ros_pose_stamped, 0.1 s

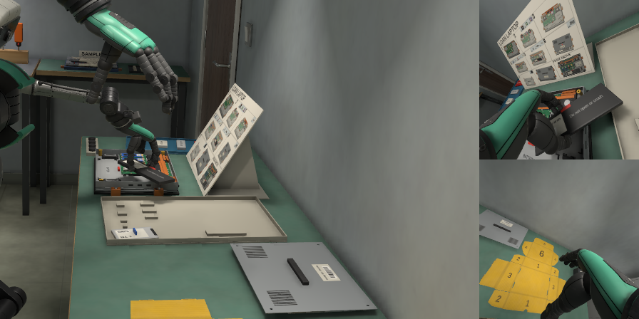R 438 -195 443, 0 0 -100, 100 0 0, 96, tips 15 -12 123, 21 106 124, 4 106 125, -13 107 122, -28 104 102. L 300 662 77, 1 1 -100, -68 -73 -1, 50, tips 15 -13 125, 24 -78 125, 7 -78 125, -10 -42 56, -22 -41 51. Base. Camera 651 -1222 658, -4 96 -27, 99 6 8
right_pose: {position: {x: 0.4377, y: -0.1954, z: 0.4431}, orientation: {x: 0.707, y: 0.707, z: -0.001, w: 0.000}}
right_gripper: {position: 0.0960}
right_thumb: {thumb_x: 0.0150, thumb_y: -0.0120, thumb_z: 0.1231}
right_index: {index_x: 0.0211, index_y: 0.1056, index_z: 0.1242}
right_middle: {middle_x: 0.0039, middle_y: 0.1063, middle_z: 0.1253}
right_ring: {ring_x: -0.0125, ring_y: 0.1067, ring_z: 0.1216}
right_little: {little_x: -0.0281, little_y: 0.1044, little_z: 0.1022}
left_pose: {position: {x: 0.3005, y: 0.6615, z: 0.0765}, orientation: {x: -0.930, y: 0.366, z: 0.000, w: 0.008}}
left_gripper: {position: 0.0498}
left_thumb: {thumb_x: 0.0151, thumb_y: -0.0132, thumb_z: 0.1246}
left_index: {index_x: 0.0239, index_y: -0.0781, index_z: 0.1255}
left_middle: {middle_x: 0.0068, middle_y: -0.0780, middle_z: 0.1252}
left_ring: {ring_x: -0.0103, ring_y: -0.0422, ring_z: 0.0558}
left_little: {little_x: -0.0218, little_y: -0.0414, little_z: 0.0507}
base: {forward: 0.0000, left: 0.0000, turn_left: 0.000}

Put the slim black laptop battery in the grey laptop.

right_pose: {position: {x: 0.4380, y: -0.1954, z: 0.4429}, orientation: {x: 0.707, y: 0.707, z: 0.000, w: 0.000}}
left_pose: {position: {x: 0.2563, y: 0.7000, z: 0.0782}, orientation: {x: -0.883, y: 0.469, z: -0.001, w: 0.007}}
left_gripper: {position: 0.0354}
left_thumb: {thumb_x: 0.0179, thumb_y: -0.0489, thumb_z: 0.1155}
left_index: {index_x: 0.0223, index_y: -0.0605, index_z: 0.1222}
left_middle: {middle_x: 0.0060, middle_y: -0.0602, middle_z: 0.1208}
left_ring: {ring_x: -0.0105, ring_y: -0.0425, ring_z: 0.0556}
left_little: {little_x: -0.0214, little_y: -0.0414, little_z: 0.0507}
base: {forward: -0.0001, left: 0.0001, turn_left: 0.000}
